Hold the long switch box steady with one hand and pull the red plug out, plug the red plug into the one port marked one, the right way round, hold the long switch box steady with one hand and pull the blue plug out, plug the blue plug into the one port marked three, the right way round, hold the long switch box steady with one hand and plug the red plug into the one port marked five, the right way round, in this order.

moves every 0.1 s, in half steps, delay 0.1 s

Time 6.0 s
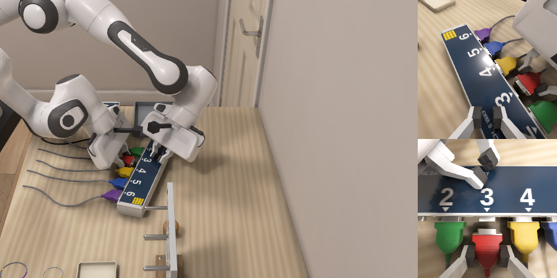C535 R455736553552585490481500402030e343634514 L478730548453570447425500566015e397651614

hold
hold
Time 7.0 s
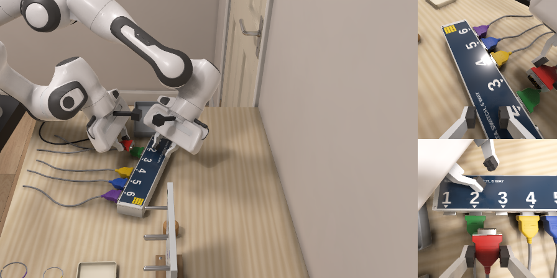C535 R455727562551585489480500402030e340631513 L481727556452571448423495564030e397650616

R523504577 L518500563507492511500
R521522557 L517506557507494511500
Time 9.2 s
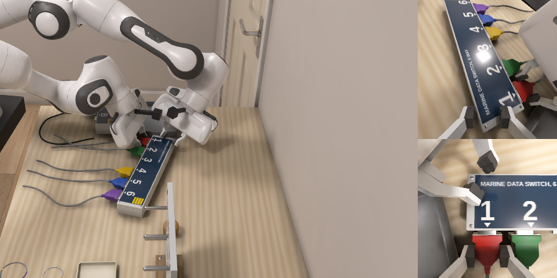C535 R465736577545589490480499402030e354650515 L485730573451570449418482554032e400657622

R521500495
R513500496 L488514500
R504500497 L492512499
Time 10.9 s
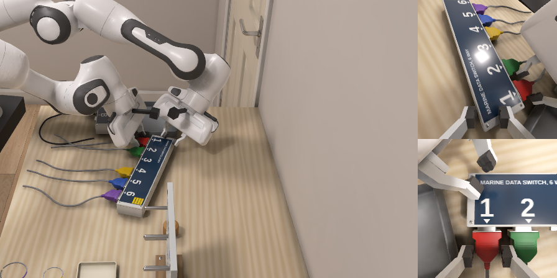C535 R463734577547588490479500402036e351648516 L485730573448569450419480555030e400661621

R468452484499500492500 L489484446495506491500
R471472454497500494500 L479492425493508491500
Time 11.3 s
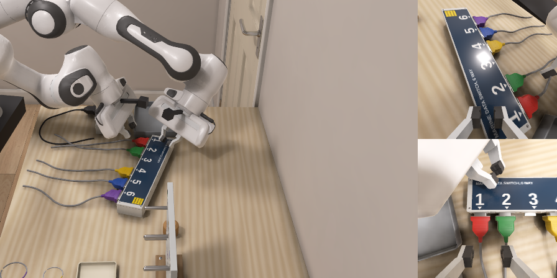C535 R457725573552585490480501402036e343637515 L483727562450570449420485559014e399655618

R478506403497500494500e467462490 L477494410495506491500
R478506403497500494500e471466490 L479496413493506491500
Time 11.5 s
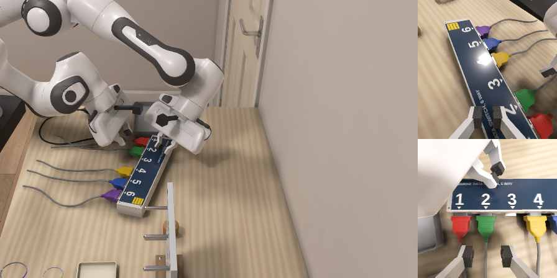C535 R454725562554583490480501402036e339632514 L480726553451570449421489561014e398653615

R480506401497500492500 L481500413493506491500
R480508403497500492500 L479506413493506493500
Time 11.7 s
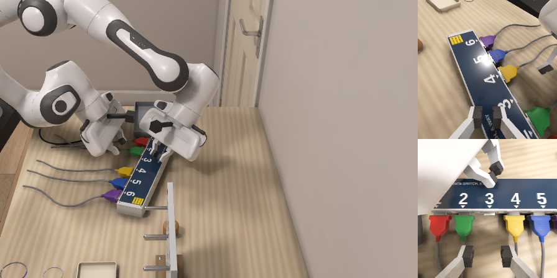C535 R452726552557582489481501402036e335628513 L478726543452571448423493563014e397652611

R481510407497500494500 L478506417493504493500
R491514424497502494500 L483512439497502496500
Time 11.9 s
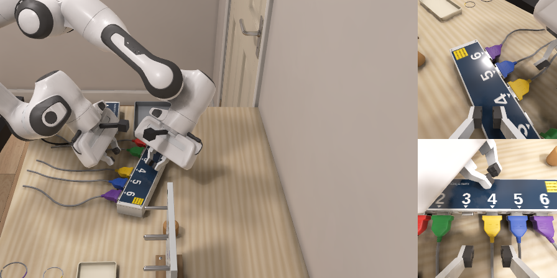C535 R449726541559580489481501402036e333625512 L475726533452571448424497565014e396653607

R500516450497502494500 L490514465
R505512476 L500512488
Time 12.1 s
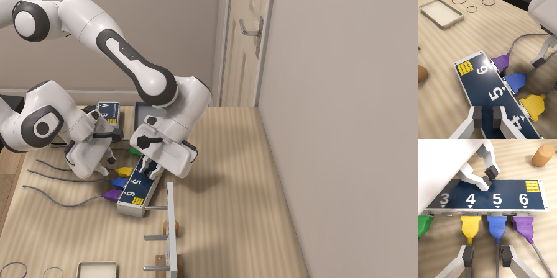C535 R448728532562578489481501402036e332624511 L473727525453571447425499566014e395654604

L500502496
R500498500500500500500
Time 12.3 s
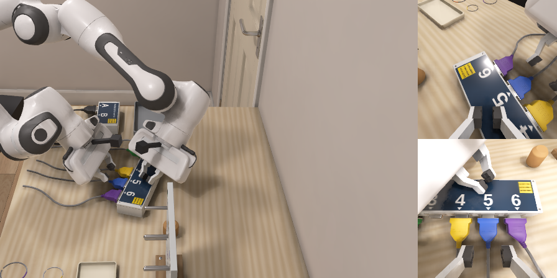C535 R449729529563577488481500402036e332625512 L473729524453571447425499566014e395655603

R500500500 L500502500
hold
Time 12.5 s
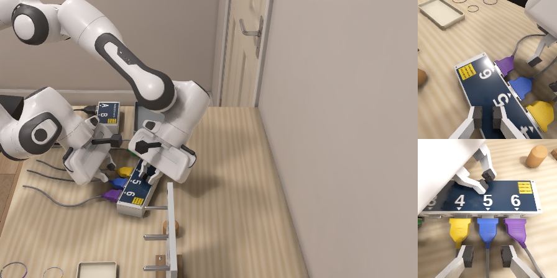C535 R448729529563577488481500402036e332625512 L473728524453571447425500566014e395655603

R504506500 L500504502
R508512497 L498506502
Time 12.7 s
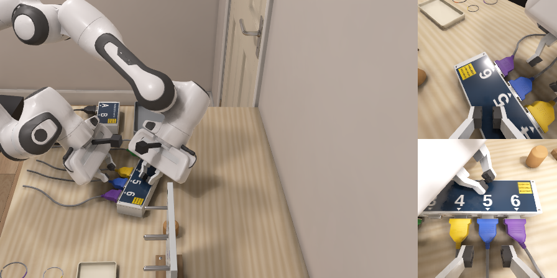C535 R449729529563577488481500402036e332625512 L473729524453571447425500566014e395655603

R515518496 L500508500
R516522498 L502506500
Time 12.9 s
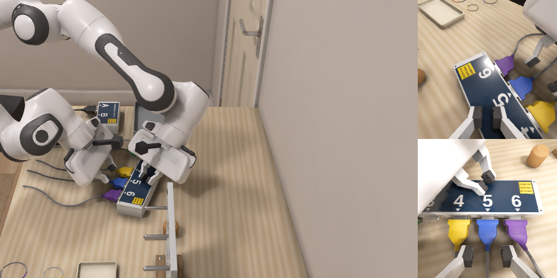C535 R450730528563577487480500402036e333626513 L473729524453571447425499566014e395655603

R518524498 L502506500
R519524496 L502510500
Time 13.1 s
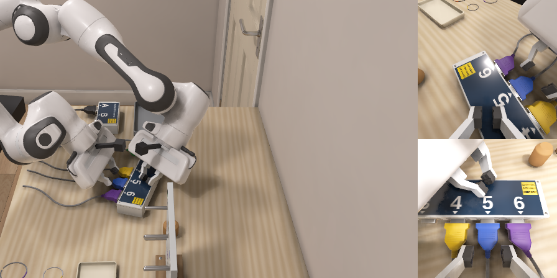C535 R451733528563577487480500402036e336628513 L473730524453571447425500566014e395656603

R515520496 L502512500
R510514497 L500514500
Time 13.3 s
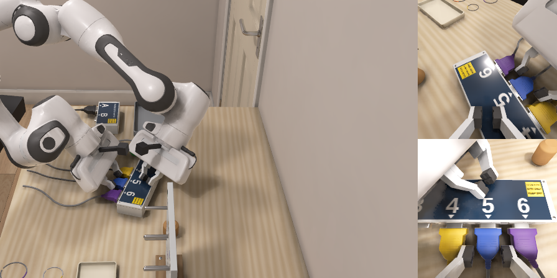C535 R453735528563577487480500402036e338631514 L473730524453571447425500566013e396656603

R506506501 L502518500
hold
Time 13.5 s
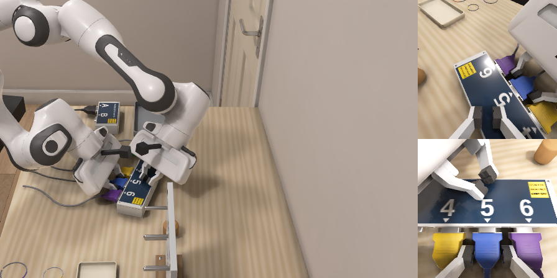C535 R455737528563577487480500402036e340632514 L473730524453571447425500566013e396656603

R502502498 L500520500
R502502498500500500464
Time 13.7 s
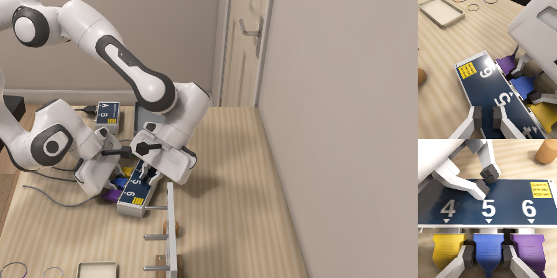C535 R455737528563577488481500402036e340632514 L473730523453570447425500566014e396657603

hold
hold
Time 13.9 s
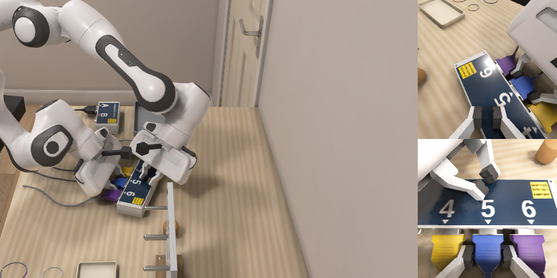C535 R455737528563577487481500402036e340632514 L473730523453570447425500566014e396657603

hold
hold
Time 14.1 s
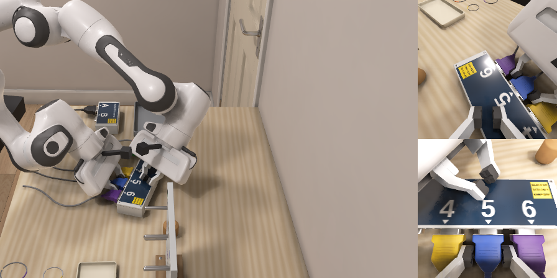C535 R455737528563577488481500402034e340632514 L473730523453570447425500566014e396657603

hold
R500500500
R496500501
R492500503
R490500503 L500520502
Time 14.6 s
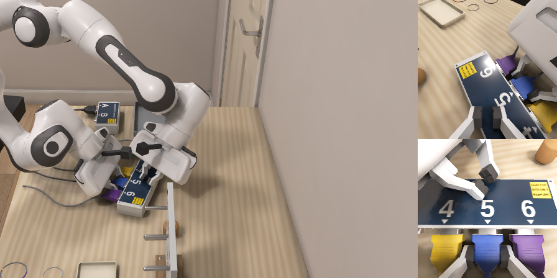C535 R455737527563577487481500402030e340632514 L473730523453570447425500566014e396657603

R487500504
R485500504
R481500504
R481500504
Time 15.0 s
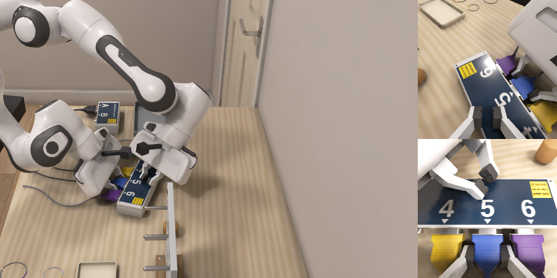C535 R455737528563577488480500402030e340632514 L473730523453570447425500566014e396657603

R481500506
R485500504
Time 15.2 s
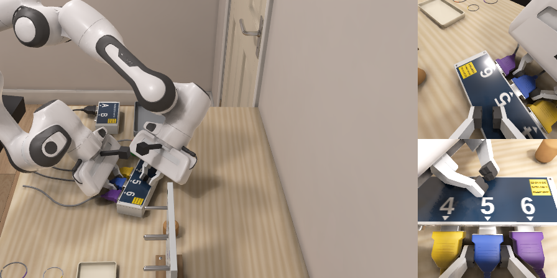C535 R453737528563577488481500402030e339632514 L473730523453570447425500566014e396657603

R492500499
R494500499
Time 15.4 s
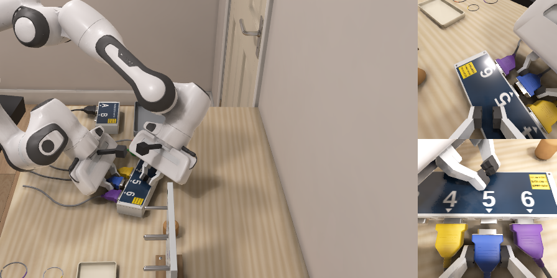C535 R451737528563577488481500402030e337632515 L473730523453570447425500566014e396657603

R492500503
hold
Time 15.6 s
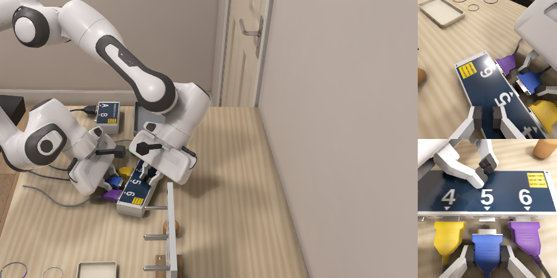C535 R451737528563577488481500402030e336631515 L473730523453570447425500566014e396657603

hold
hold
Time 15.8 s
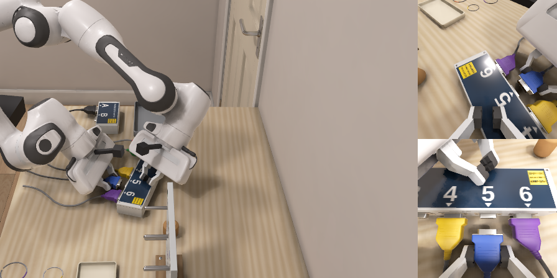C535 R450737529563577488481500402030e336631515 L473730523453570447425500566014e396657603

hold
R496484501 L500504500500500500516
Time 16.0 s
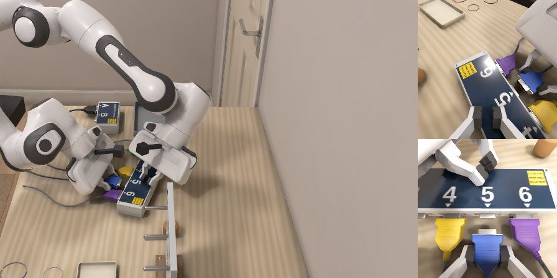C535 R450737529563577487481500402030e336631515 L473730523453570447425500566014e396657603

R491466505 L502490502
R492458519 L504484515502500500500
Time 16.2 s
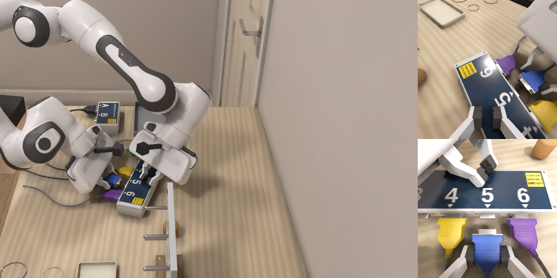C535 R449735529563577488481500402030e335630515 L473730524453570447425500566014e396657603

R495462538 L510486532504498502500
R504476563e483506510 L516494548505494507500
